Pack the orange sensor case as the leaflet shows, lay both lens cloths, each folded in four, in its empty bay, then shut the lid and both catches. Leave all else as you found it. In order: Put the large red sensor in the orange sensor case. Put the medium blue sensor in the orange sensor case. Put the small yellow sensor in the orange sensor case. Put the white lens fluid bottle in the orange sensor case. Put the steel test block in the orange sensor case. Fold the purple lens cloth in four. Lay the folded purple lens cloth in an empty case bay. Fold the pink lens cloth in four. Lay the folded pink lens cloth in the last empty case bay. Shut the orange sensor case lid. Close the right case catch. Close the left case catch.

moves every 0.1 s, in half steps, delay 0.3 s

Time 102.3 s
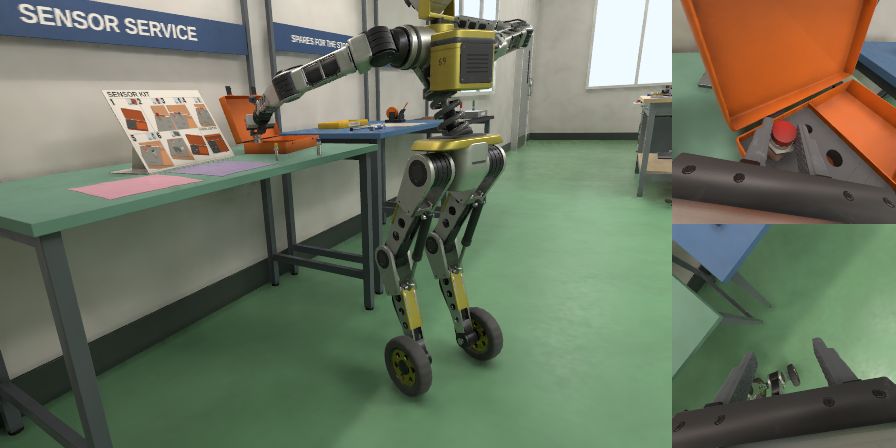C516 R613481721491595528595500532070e684448685 L418528704467547582593499537029e465487595

L500510500503500499500
L500510500
L500510500
L500510500
L500510500
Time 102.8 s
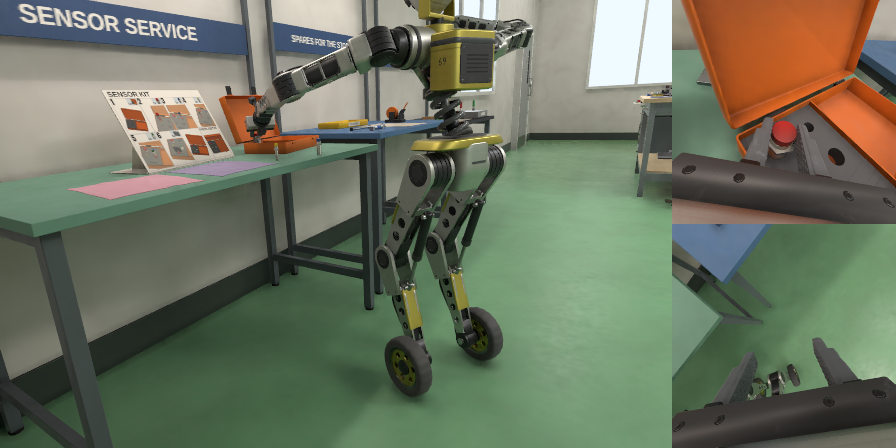C516 R613480721491595528595500532070e684448685 L418530704467547582593499537029e465488595

L500510500498500499500
L502512501
L502512501
L501512498
L501514498
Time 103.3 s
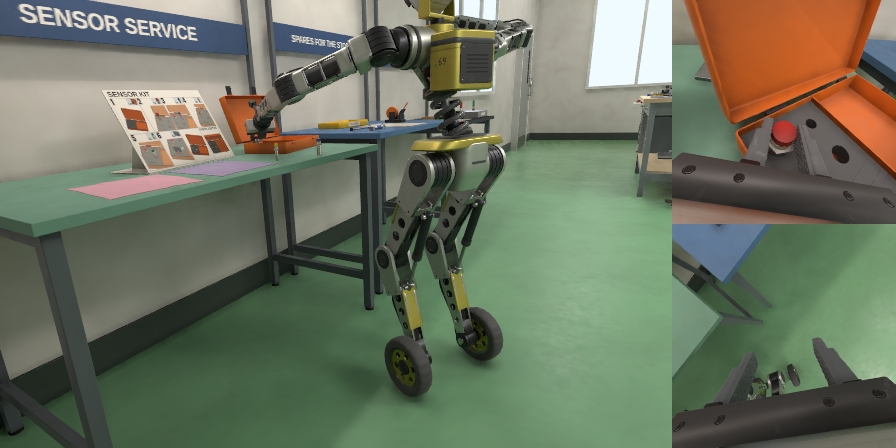C516 R613480721491595528595500532070e684448685 L418533704468547582593498537029e466489596

L500516500
L500518500
L503518499497500497500
hold
hold
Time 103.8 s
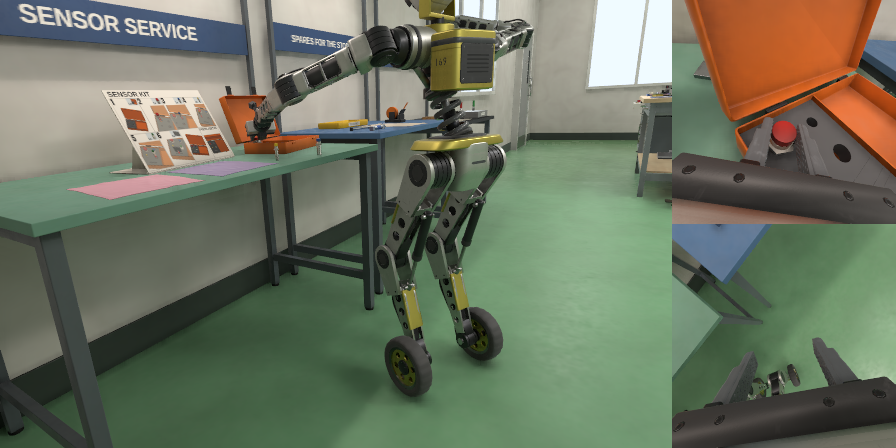C516 R613480721491595528595500532070e684448685 L418534704468546583593498537029e466490596

hold
hold
L497502501500500500500
hold
hold
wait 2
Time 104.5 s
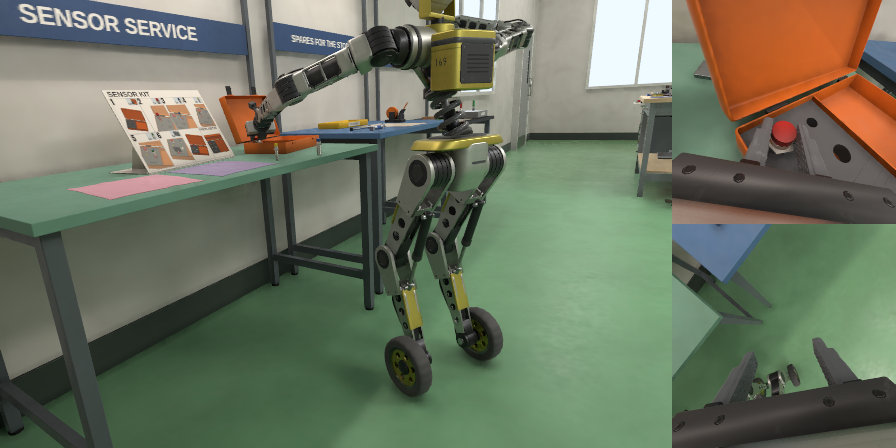C516 R613481721491595528595500532070e684448685 L418534704468546583593498538029e466490596

hold
L500502500
L500502500500500500510
L500502500500500500504
hold
L502498501
L502490501500500500511
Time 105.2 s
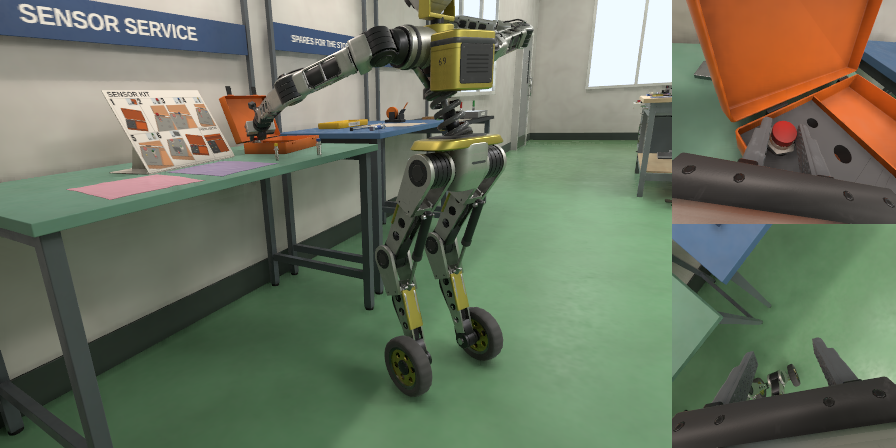C516 R613480721491595528595500532070e684448685 L418534704468546583593498538039e466490596

L502470494
L505446489498500499500
L508424482496500498500
L522422472488498493504
L550460453465492481500
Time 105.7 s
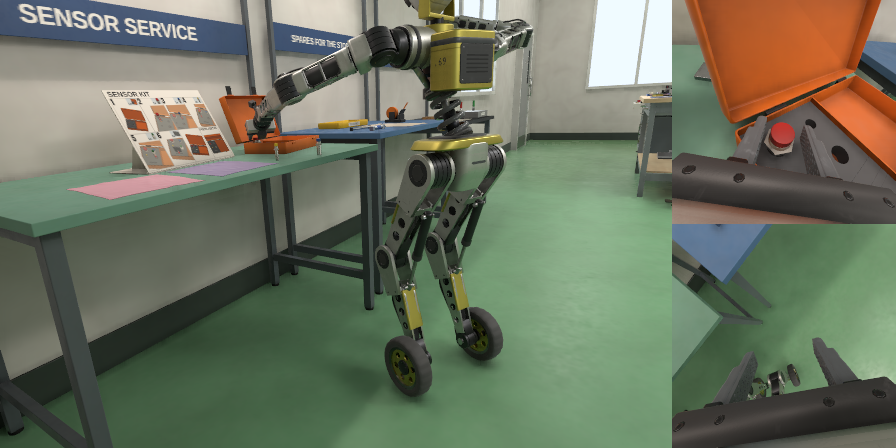C516 R613481721491595528595500532070e684448685 L418531704468546583593498538044e466489595

L574498436446484469505
L592510423437478463500
L605502418435474462504e494462515
L612494417439472464500
L616492418445470464500
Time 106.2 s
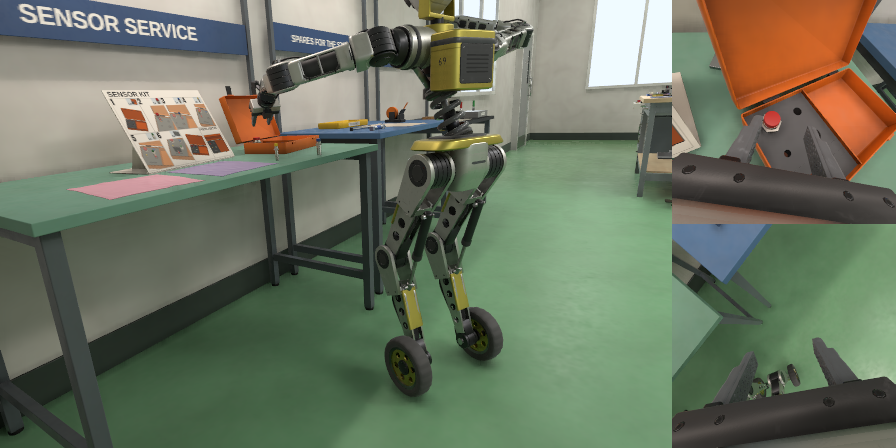C516 R613480721491595528595500532070e684448685 L428518694470567568590496544053e462480586

L620494420451468462500
L623496423452466459500
L624504426456464454500
L617512432461464453500
L593514448470472462500
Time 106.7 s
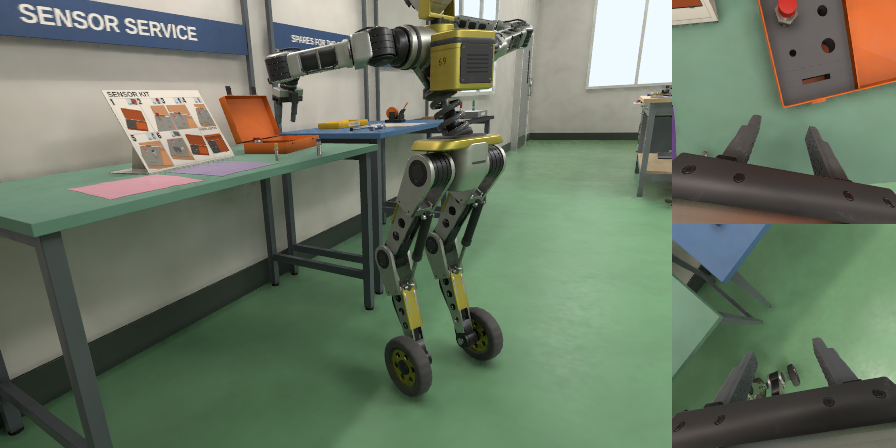C516 R613481721491595528595500532070e684448685 L457517672486597518573497569057e461473590

L564510466479482472500
L533508483489490485500
hold
hold
L500500500
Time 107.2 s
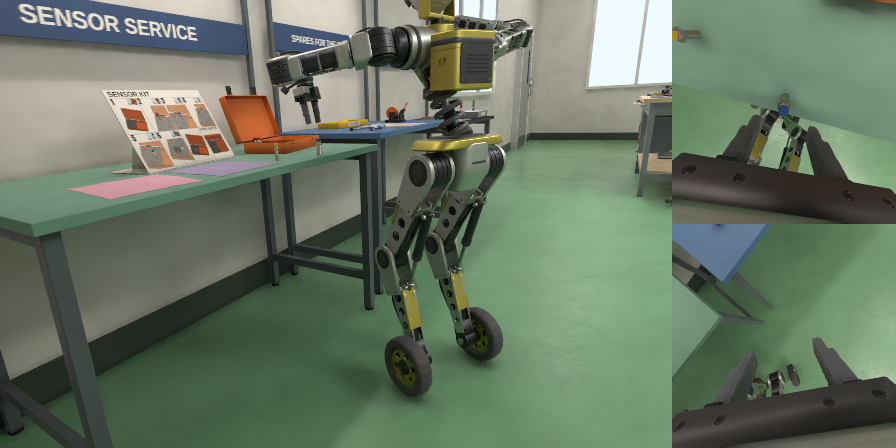C516 R613480721491595528595500532070e684448685 L483519656519598489551500586057e462476591

hold
L500506500500500500495
L503520499
L505536498500500500489
L506548496
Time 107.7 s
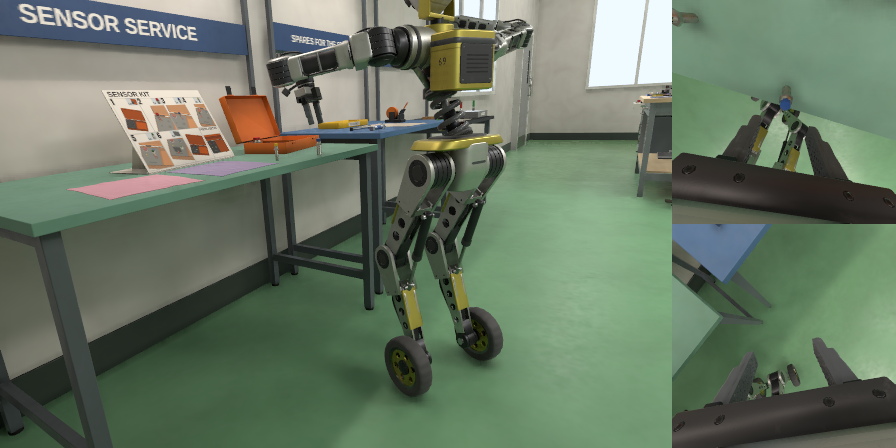C516 R613480721491595528595500532070e684448685 L484519655521597488549500587055e462476591

L506554496501500498493
L505552498
L504544500
L503532499
L501518498
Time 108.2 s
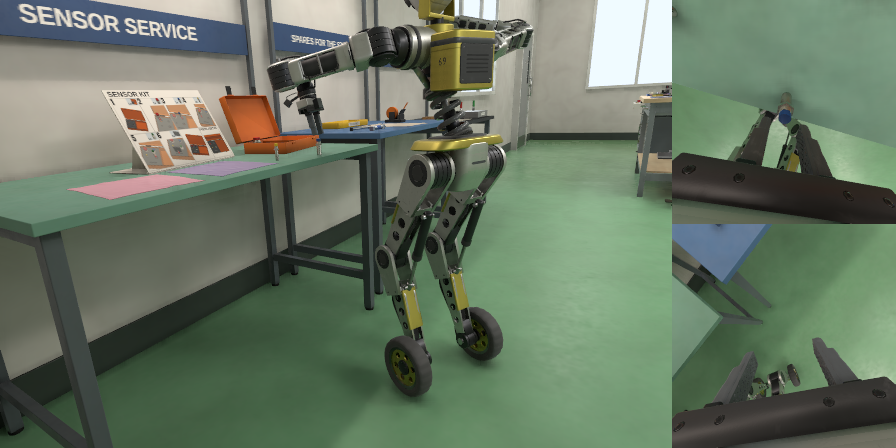C516 R613480721491595528595500532070e684448685 L485531654522597488549500587034e462480590

L500508500
L500502500499500502497
hold
L500498500500500500496
hold
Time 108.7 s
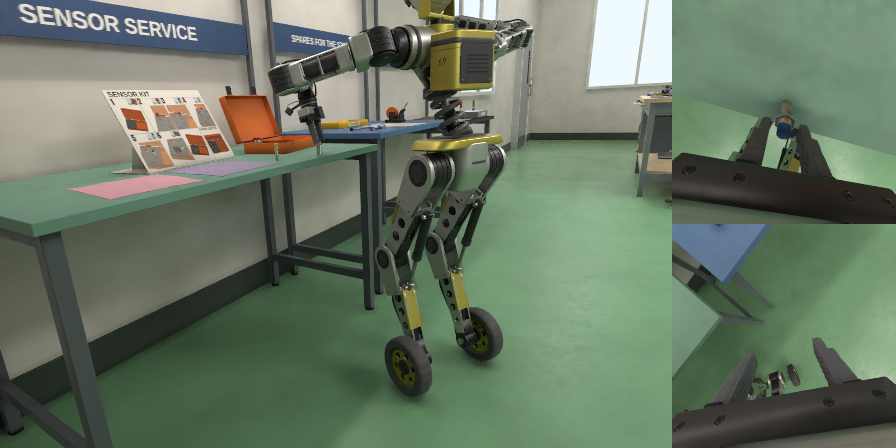C516 R613480721491595528595500532070e684448685 L486537654522597488549500587034e463482590

L499500502500500500473
hold
hold
hold
hold
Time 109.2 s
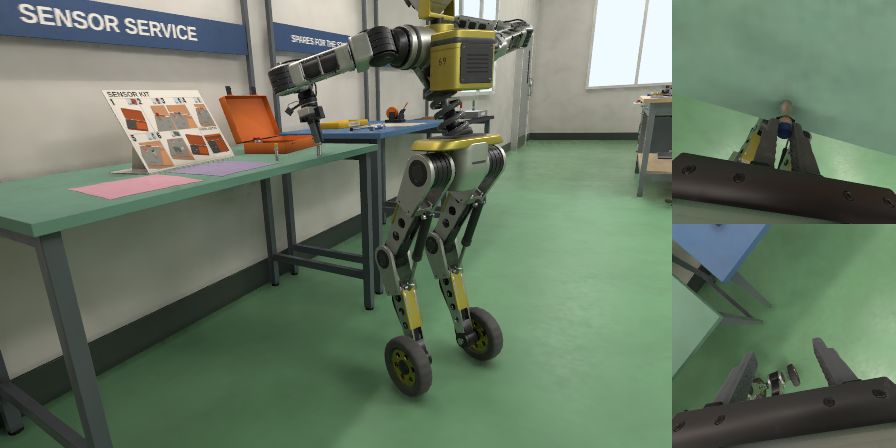C516 R613480721491595528595500532070e684448685 L486537654522597487549500587016e463482590

hold
L500476500
L501450503
L507428516500492500500e496472516
L516424535500484500500e500472537
L530436569500470500500e508480560
L544452598500456500500
L549462611500450500500
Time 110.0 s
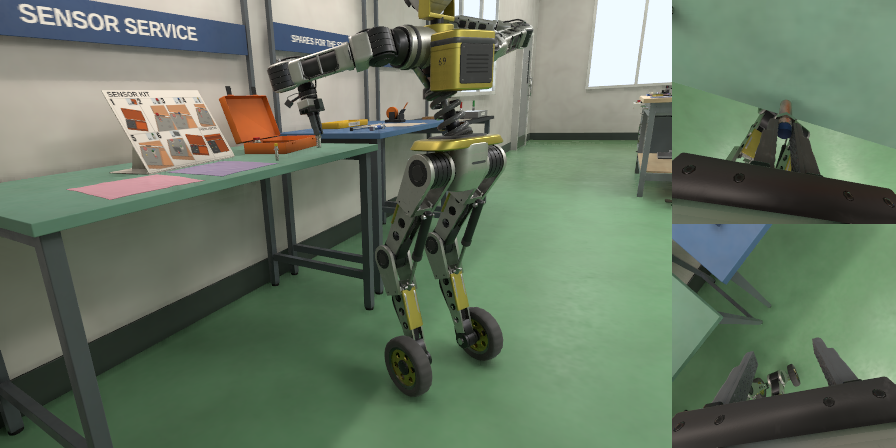C516 R613480721491595528595500532070e684448685 L486530655522597488549500587016e462479591

L548466609502450501500
L538474585502460501500
L528482559500472500500
L511490531501484498500
L502496510
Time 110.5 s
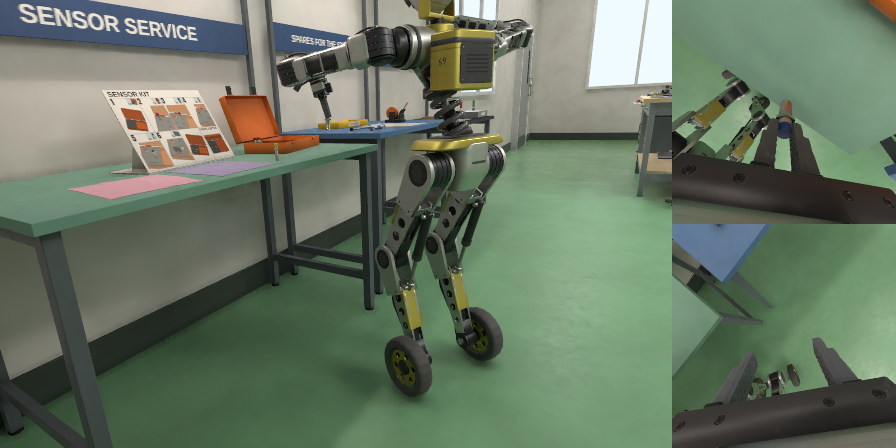C516 R613481721491595528595500532070e684448685 L497514680524597497511501599016e468475613

hold
hold
hold
B500500506
B500500515
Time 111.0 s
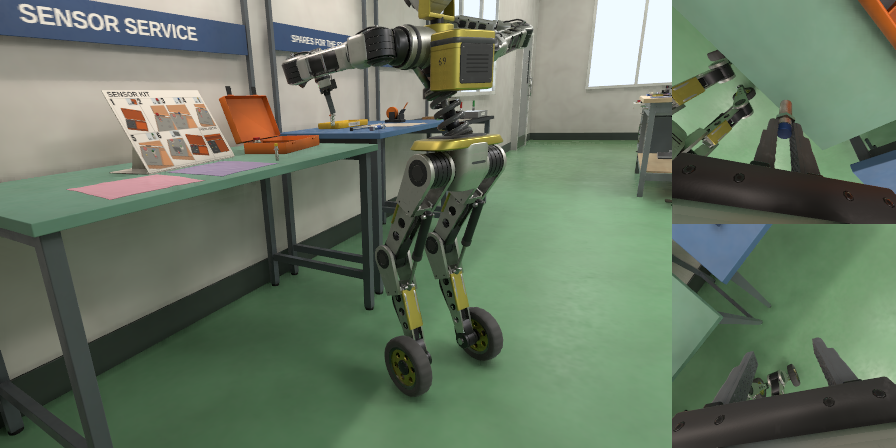C516 R613480721491595528595500532070e684448685 L501511688525597500497500600016e471474619

B500500527
R498500499 B500500537
L498500499 B500500547
R498500499 B500500556
B500500563
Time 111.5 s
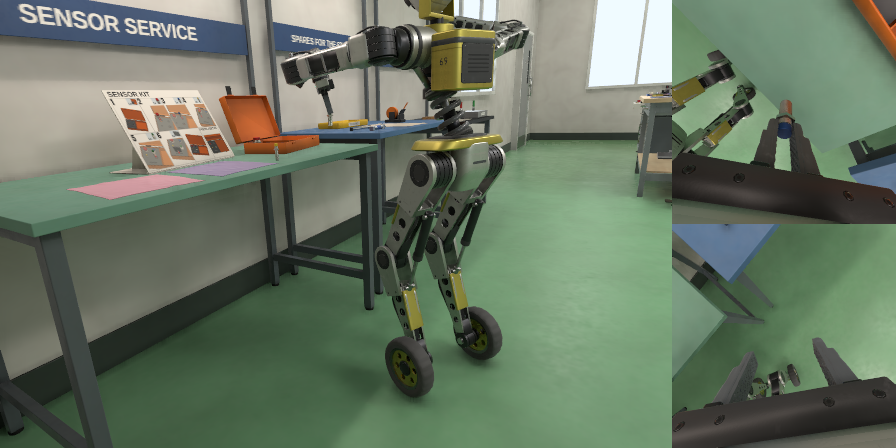C516 R607481722489595528593500536070e680448689 L497512684525597501493500600016e470474614

R497500501 B500500569
L501500498 B500500574
L499500497 B500500578
B500500580
B500500580
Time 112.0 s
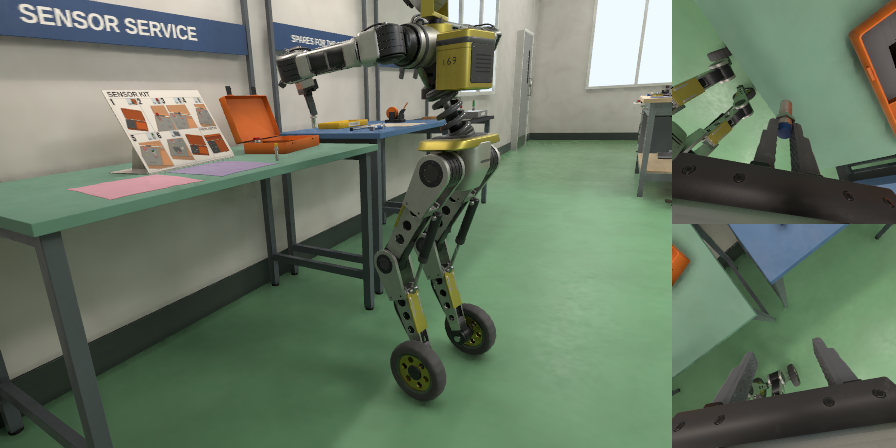C516 R580481723484595525584500555070e658447707 L480512662524597507472500596016e469474588

B500500578
B500500575
B500500571
B500500565
B500500557
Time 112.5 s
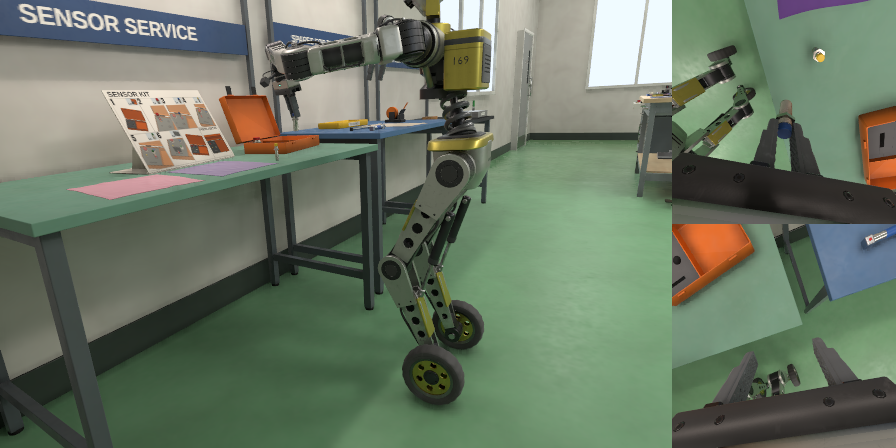C516 R543481715477596519564500577070e623447722 L466512627521597514445500584016e477474553

L501500503 B500500548
R502500501 B500500539
B500500529
R502500501 B500500518
L499498502 B501500508
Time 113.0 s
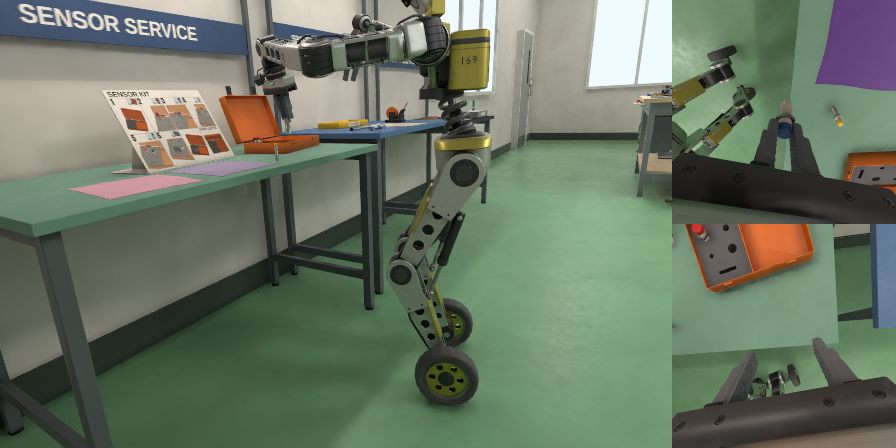C516 R517481702474596513544500590070e593447727 L462512598518597518428500569016e490474529

R501500503 B507500501
L499500502 B518500499
B531500499
R496502500 B543500500
B553500500
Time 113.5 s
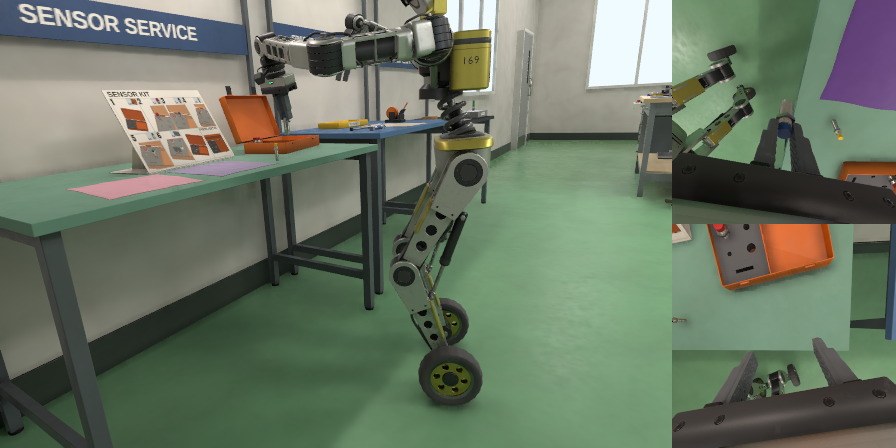C516 R511480697473595512539500592070e585448727 L462511591516597519423500564016e494474524

B560500500
B563500499
B563500499
B561500500
B556500500
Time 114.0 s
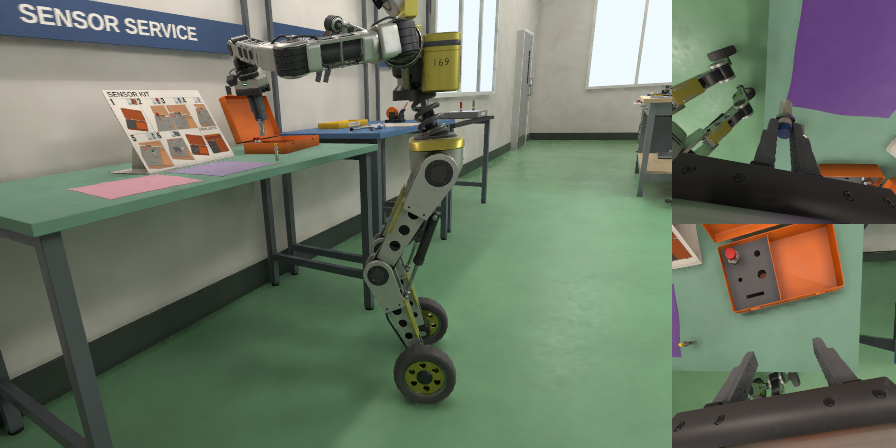C516 R487480703472595512539500592070e562448732 L438512596516597519424500565016e470474529

B549500499
B538500499
B526500500
L504498500499500502500 B513500500
B504500497
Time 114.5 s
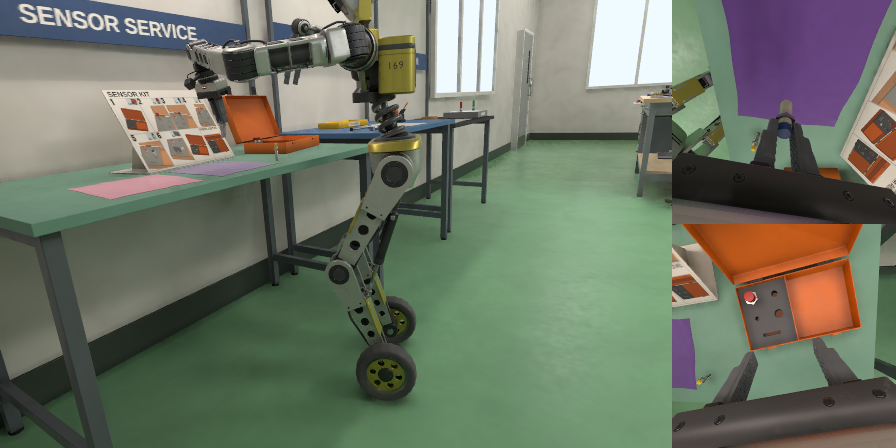C516 R456481709473596512539500592070e531448738 L407512603517597519424500565016e439474535

B499500487
L500498500 B499500475
R502500501 B500500462
L498500504 B501500451
R502500501 B501500441
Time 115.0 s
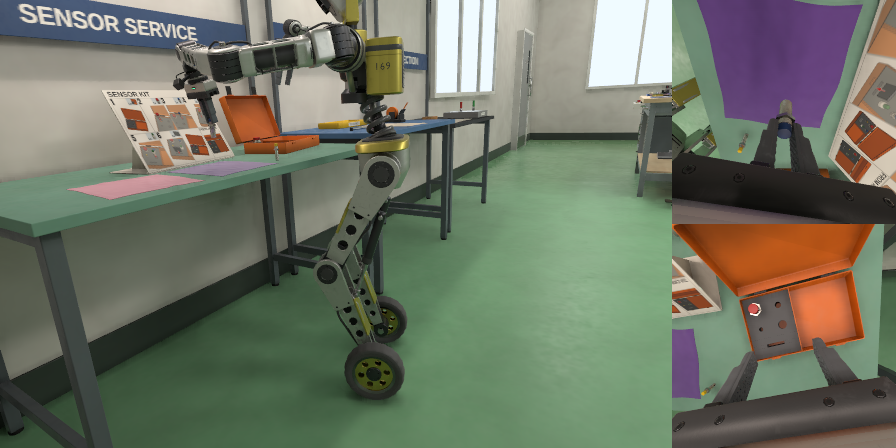C516 R451480712473595512541500591070e526448740 L400512607516597519425500566016e431474538

B500500434
R502500501 B500500428
R502500501 L502498501 B500500424
B500500423
B500500424
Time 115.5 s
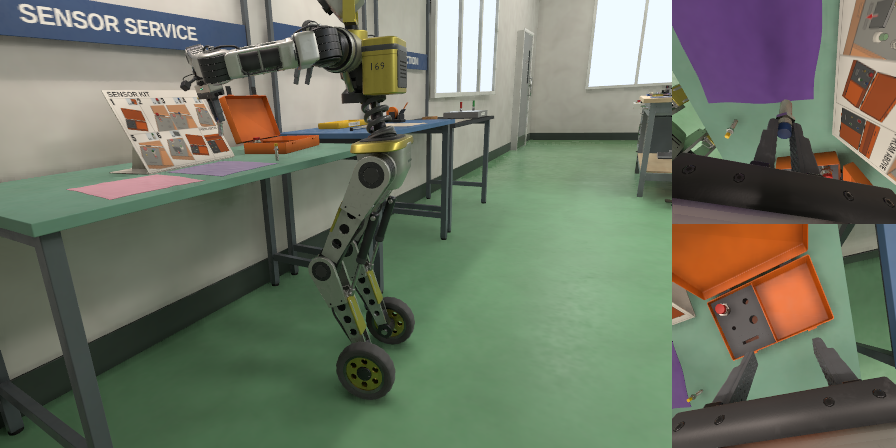C516 R472481724476595517557500582070e551448737 L402512631520597515439500579016e419474558

B500500426
B500500431
B500500438
B500500447
L498500499 B500500457
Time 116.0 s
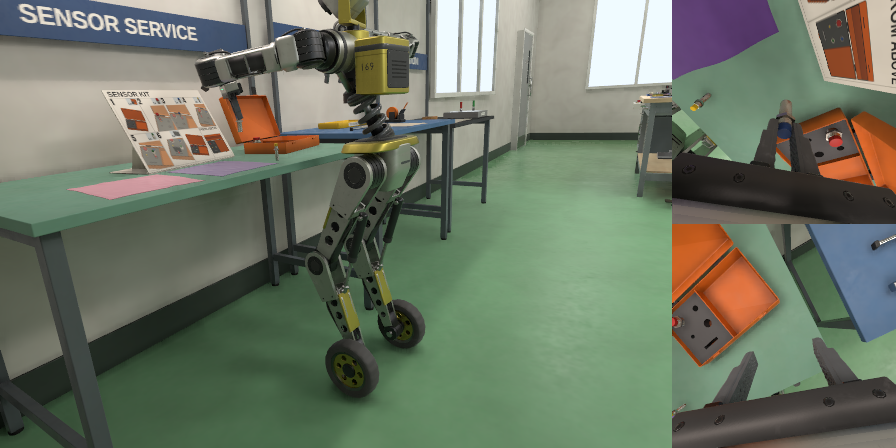C516 R507481735481595523578500563070e586448725 L413512665523597509464500593016e409474591

B500500469
R498500499 L499500497 B500500482
L499500497
R496500500
R497500501 L498500499
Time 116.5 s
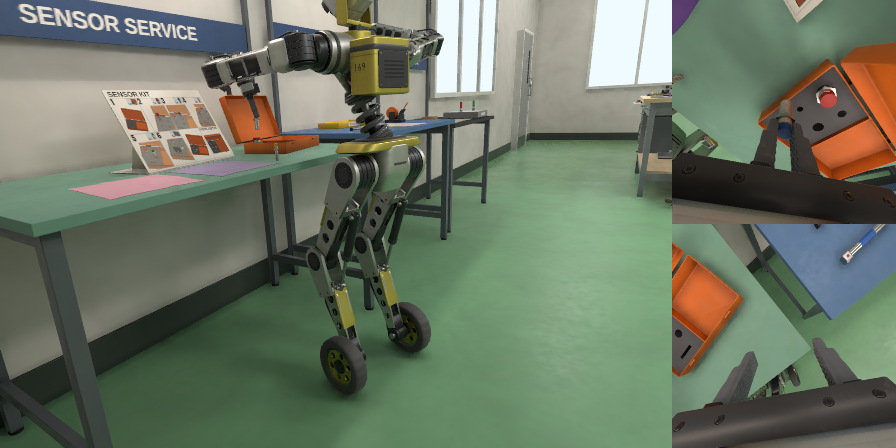C516 R530481737486595526588500547070e607448712 L425512685524597504481500598016e407474613

hold
hold
hold
L502504527500488500500
L504506558498472499500
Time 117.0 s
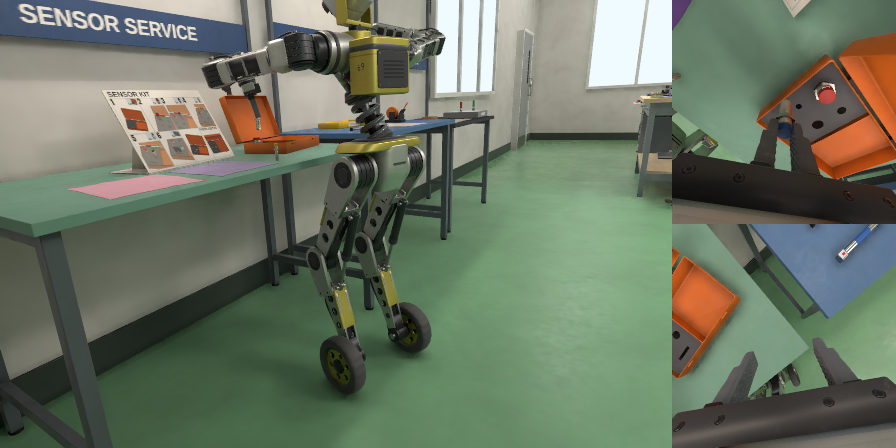C516 R531481737486595526589500546070e607448712 L426512686524597504482500598016e407474613

L505506588500456500500
L501506608502446501500
L501510617502438501500
L502518611501440503500
L500536574501460503500
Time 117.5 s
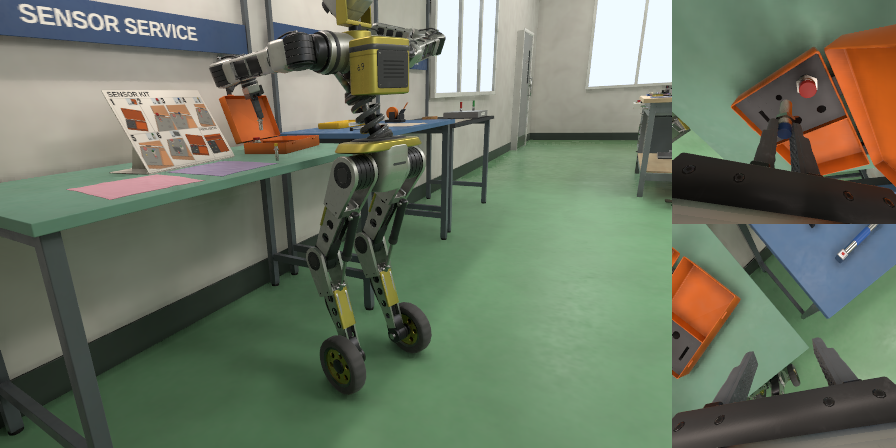C516 R531481737486595527589500546070e607448712 L426513700523597509459501591016e411473622

L499550530502482501500
L498548506
L497532501
L500516500
hold
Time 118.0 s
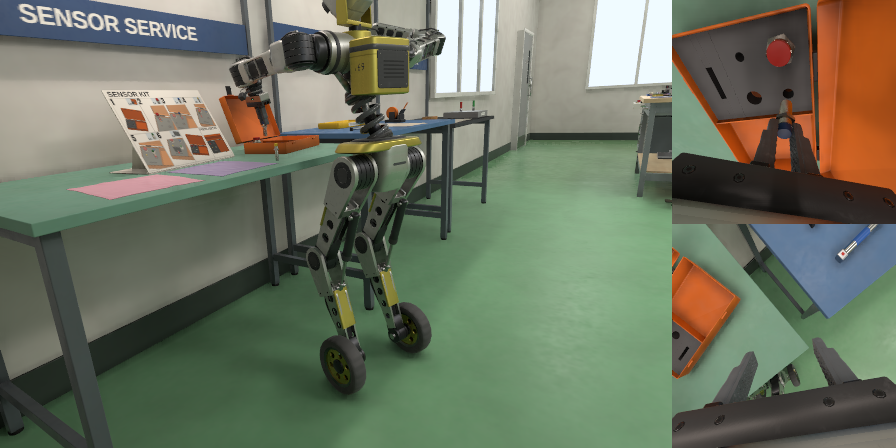C516 R531481737486595527589500546070e607448712 L427522719518597517430501571016e424473638

hold
hold
hold
L500504500
L500508500
L500512500
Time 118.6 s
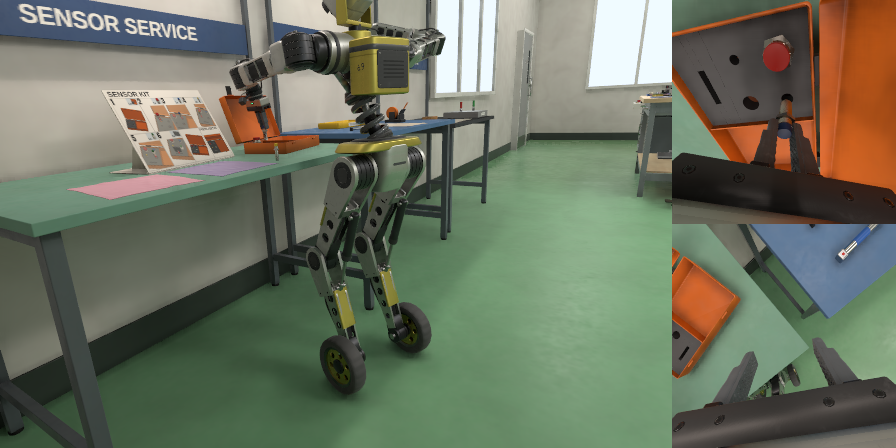C516 R531481737486595527589500546070e607448712 L427525719518597517430500571016e424475638

L500512500
L498512499
L500510500
L500510500
L500512500
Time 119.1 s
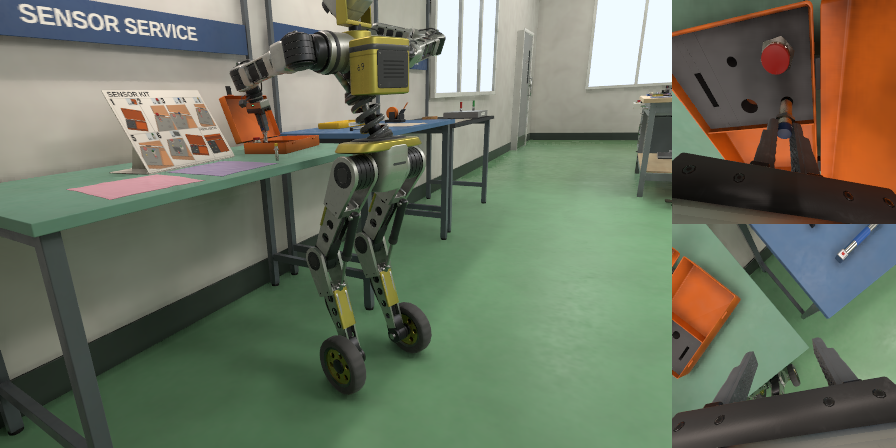C516 R531481737486595527589500546070e607448712 L427527719518597517430500571016e424476638

L500512500
L500512500
L500512500
L500512500
L500510500
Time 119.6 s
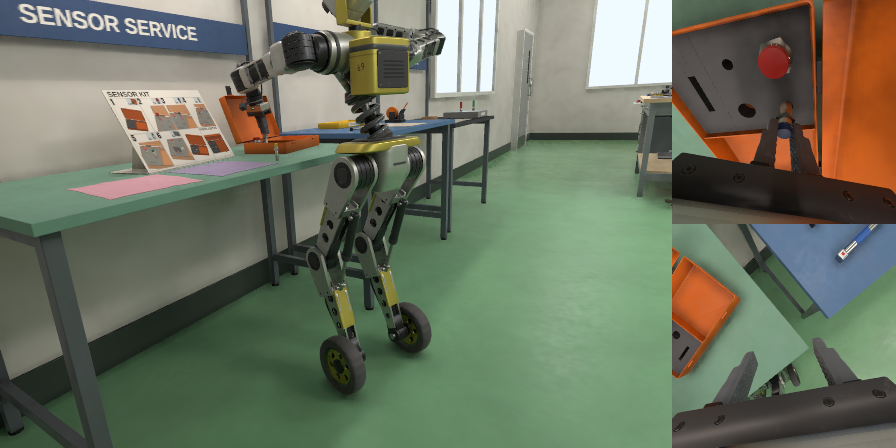C516 R531481737486595527589500546070e607448712 L427530719518597517430500571016e425478638

L500510500
L500510500
L500512500
L500512500
L500510500
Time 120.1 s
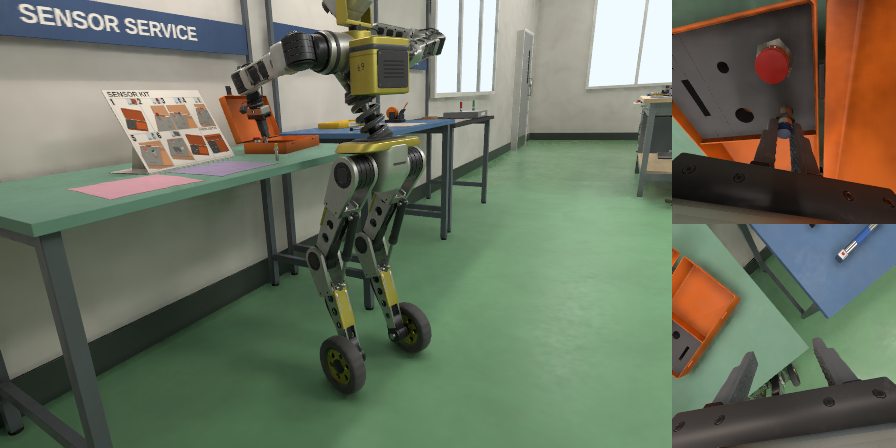C516 R531481737486595527589500546070e607448712 L427534719518597517430500571016e425479638

L500510500
hold
hold
L500506500
L500504500500500500510
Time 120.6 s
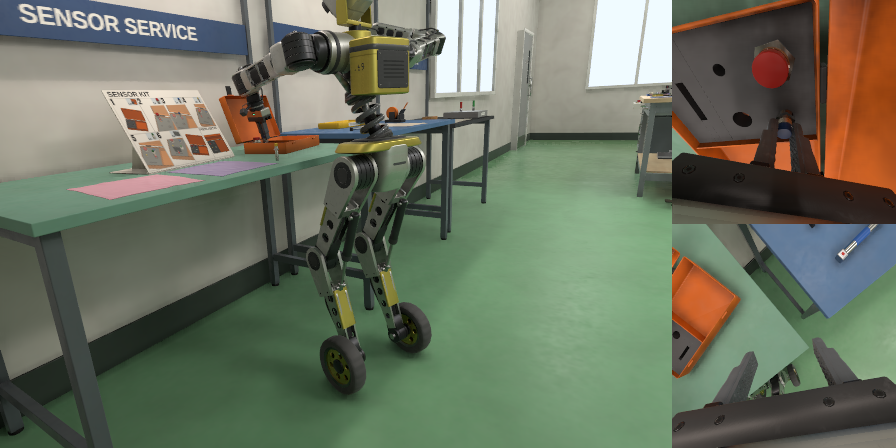C516 R531480736486595527589500546070e607448712 L427536719518597517430500571016e426480638

L500502500500500500508
L500496500500500500513
L500472500
L499444497
L497416492
L499406480498504499505
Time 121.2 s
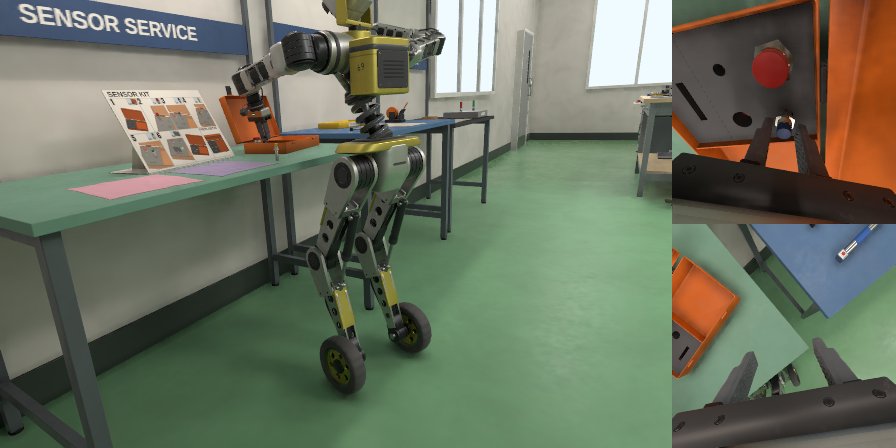C516 R531481737486595526589500546070e607448712 L427535719518597517430500571031e426480638

L510434444496516494500
L522476405496530490506
L524500380497536486500
L528504371498540484505
L528506369500540485500
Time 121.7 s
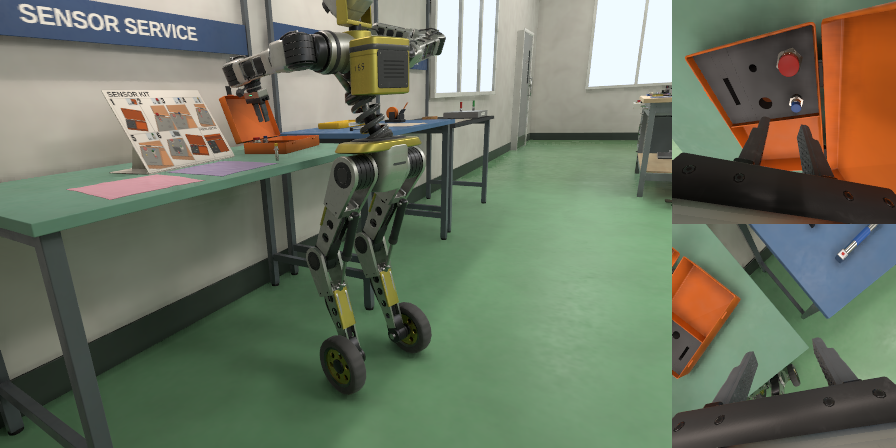C516 R531481737486595526589500546070e607448712 L427517713520597516434502575036e419473633

L526506368504540486505
L526506368505540487500
L526506368505540487500
L528508369505538487500
L528508369505536487500
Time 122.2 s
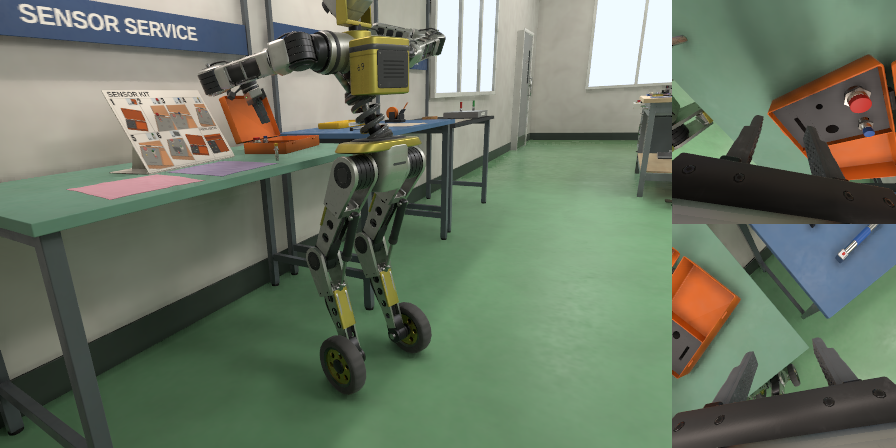C516 R531481737486595526589500546070e607448712 L434517676536593506467507594052e406479606

L530508370506536490500
L532506377506536490500
L528506401503528493500
L519506432502518494500
L512504466502510496500
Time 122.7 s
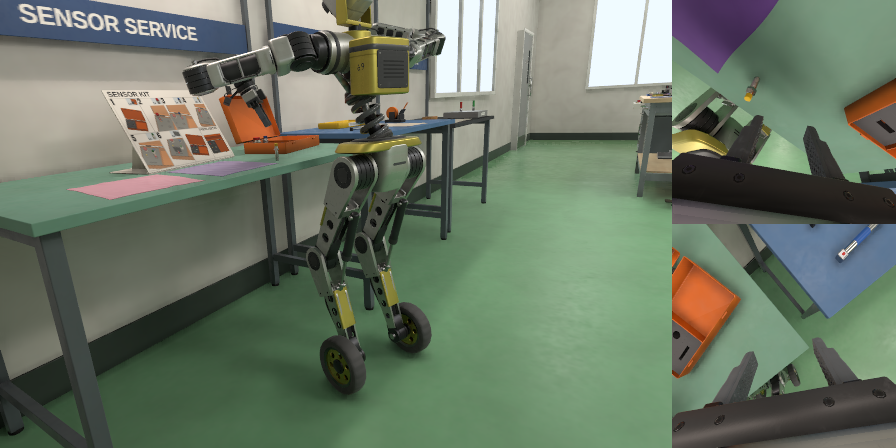C516 R531481737486595526589500546070e607448712 L441519642545589498501502600052e403480575

L505502489
L501500498
hold
L500502500500500500494
L504516500
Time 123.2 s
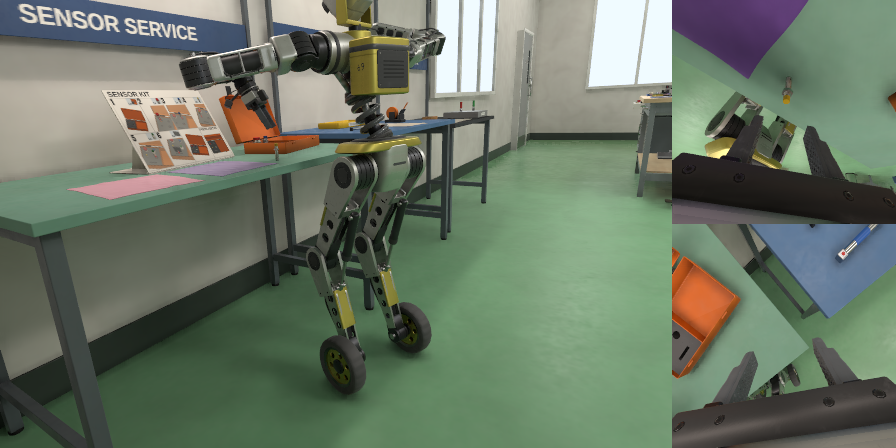C516 R531481737486595526589500546070e607448712 L445519629547588494513499599052e406476562

L511532500500500500489
L513544499
L513550499500500500493
L512550498
L509544499500500500497
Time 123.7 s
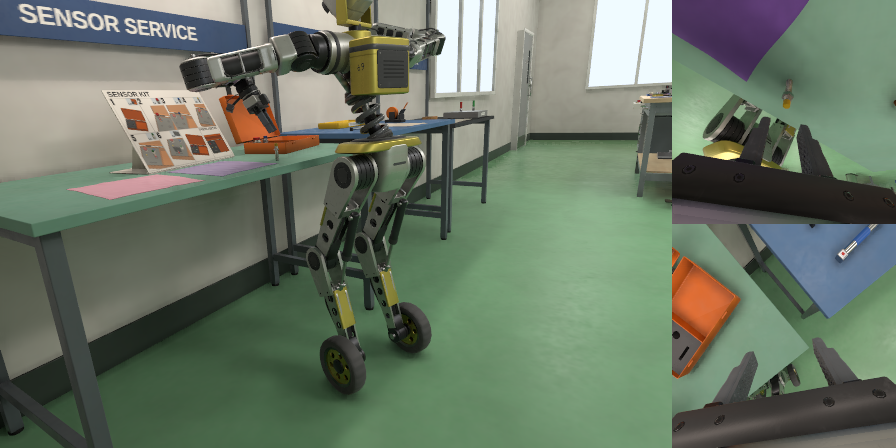C516 R531481737486595527589500546070e607448712 L446524629548588494513500599035e406477562

L504532500
L502520501
L500510500
hold
hold
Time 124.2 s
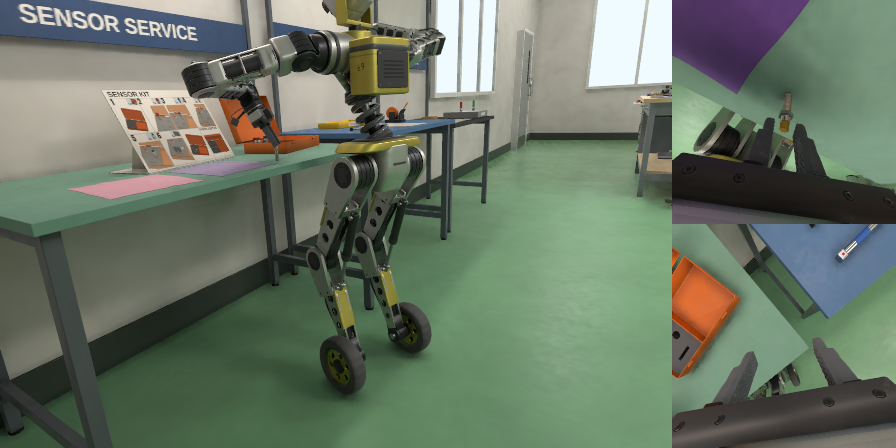C516 R531481737486595527589500546070e607448712 L449535629548588494513500599025e407481562

L500500500500500500496
hold
L500500500500500500479
hold
hold
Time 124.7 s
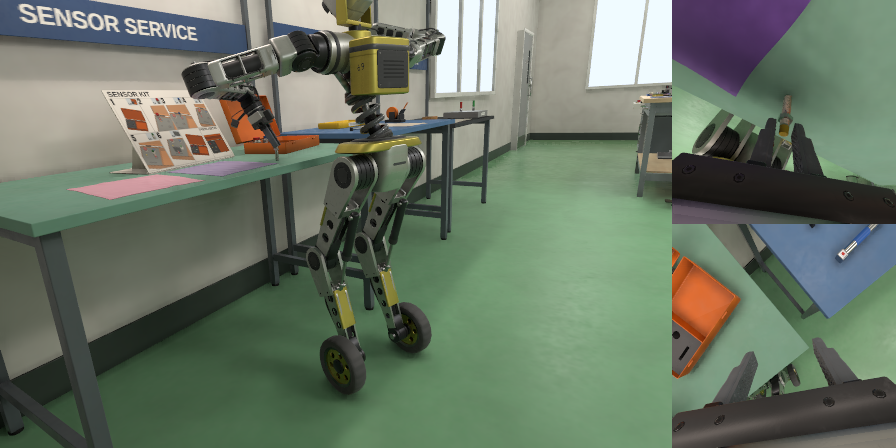C516 R531481737486595527589500546070e607448712 L449536629548588494513500599021e407482562

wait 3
L500476500
L501452503
L496436514500496500500
L491432531500492500500
L481450568500486500500
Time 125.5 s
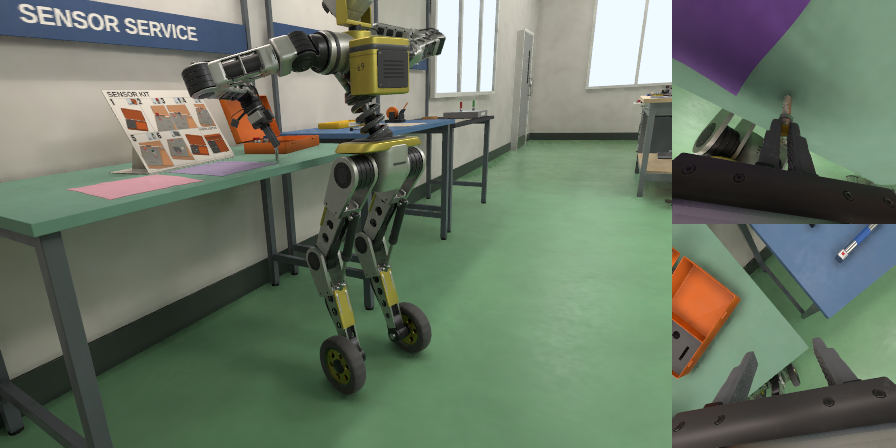C516 R531481737486595527589500546070e607448712 L449534629548588494513500599010e407481562

L474474600500480500500
L473488617498476499500
L475488617500474500500
L475488617500474500500
L475488617500474500500
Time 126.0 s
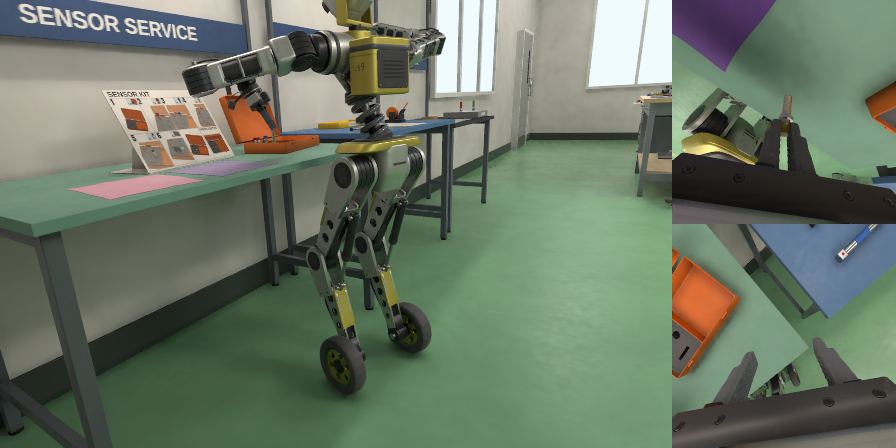C516 R531481737486595527589500546070e607448712 L445520643548588499503500600010e404482573

L476490620501474503500
L476490620501474503500
L475490617502472501500
L476494609502474501500
L483518573504482502500
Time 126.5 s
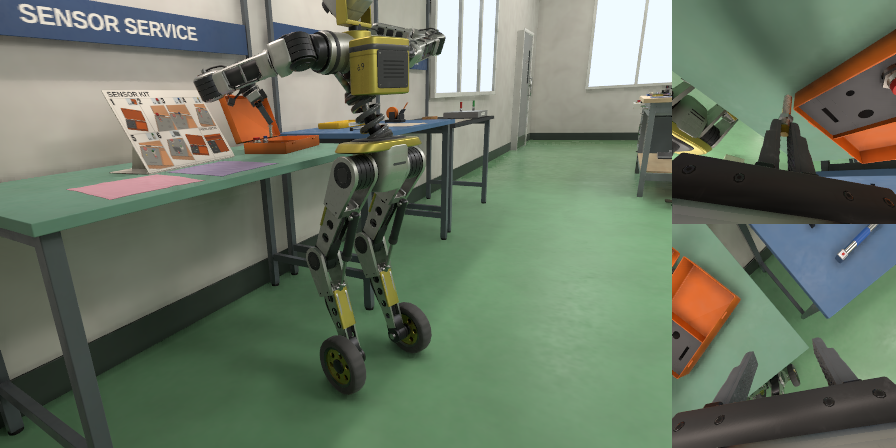C516 R531481737486595527589500546070e607448712 L439517674548588509480501598010e405484599

L490542535
L496548509
L499534502
L500518500
hold
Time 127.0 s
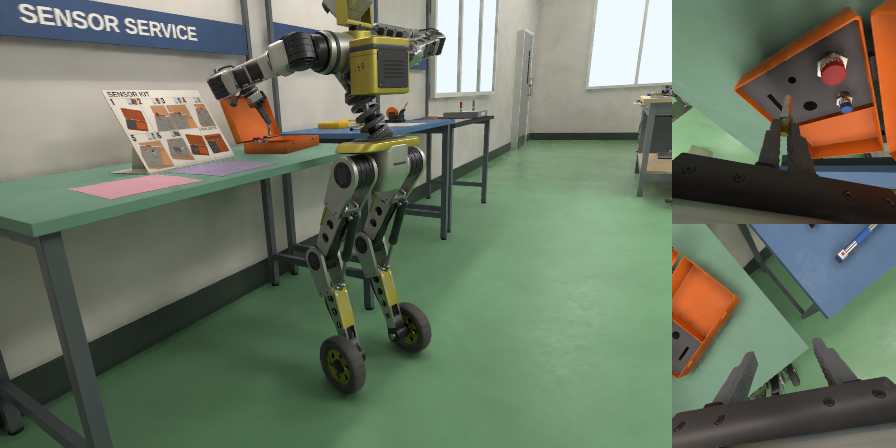C516 R531481737486595527589500546070e607448712 L435519697545587518463500593010e410483616

hold
hold
hold
L500504500
L500510500
L500514500
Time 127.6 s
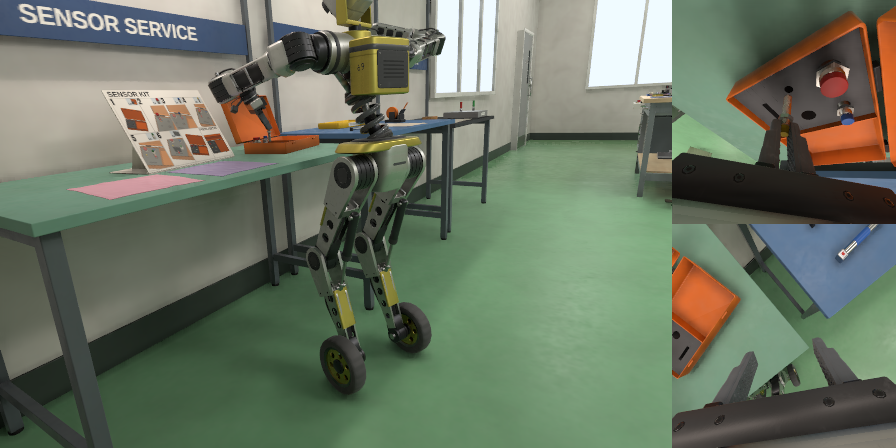C516 R531481737486595527589500546070e607448712 L434524697545588518463500593010e411485615

L500512500
L501512498
L499512497
L498512499
L500510500
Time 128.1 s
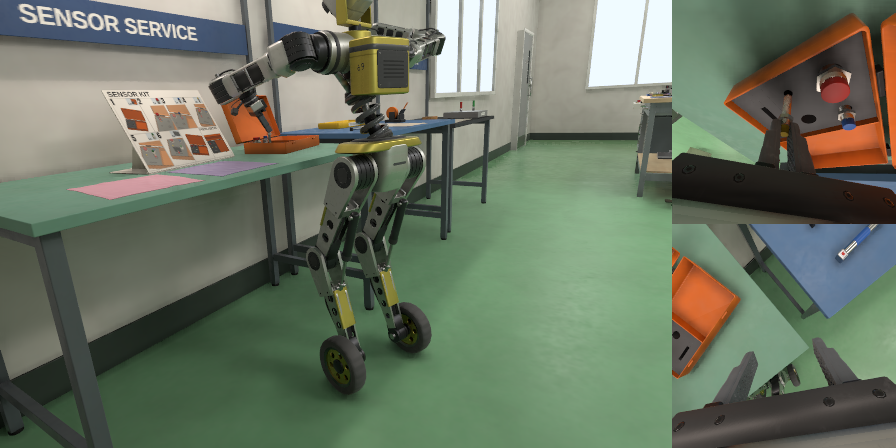C516 R531481737486595527589500546070e607448712 L434527697545588518463500593010e411486615

L502510501
L500512500
L500512500
L500512500
L500512500
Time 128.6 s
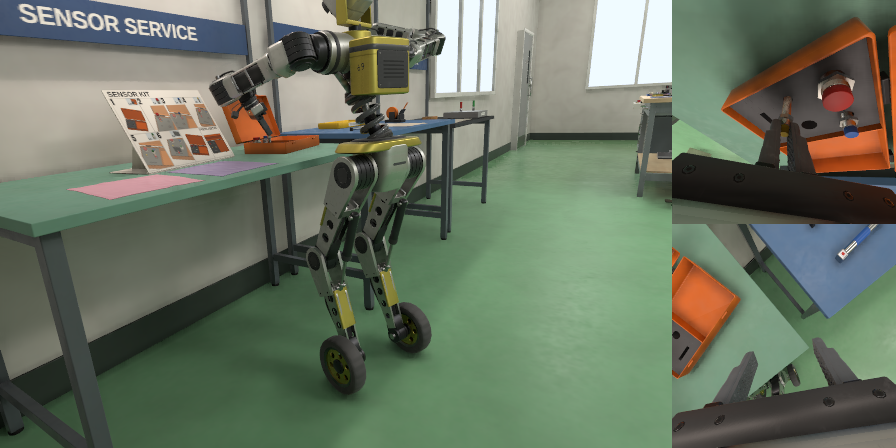C516 R531481737486595527589500546070e607448712 L434530697545588518463500593010e411487615

L500512500
L500512500
L500512500
L500510500
L500510500
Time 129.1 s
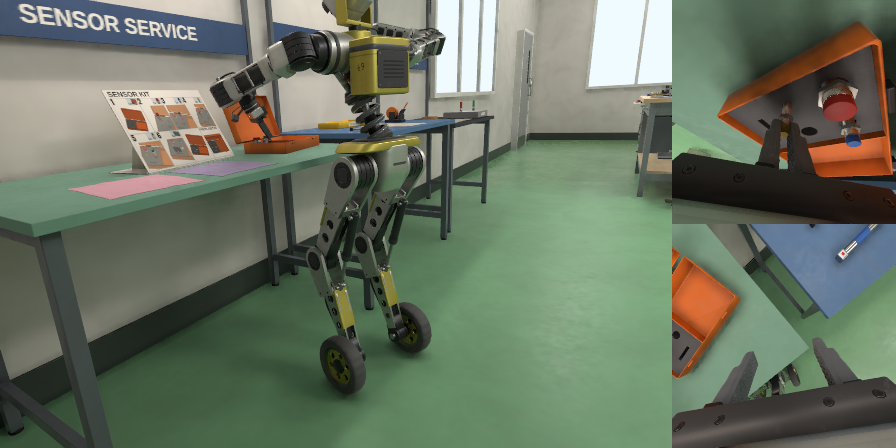C516 R531481737486595527589500546070e607448712 L434533697545588518463500593010e412489615

L500510500
hold
hold
L500506500499498502504
L500504500499498502510
L500502500498500499507
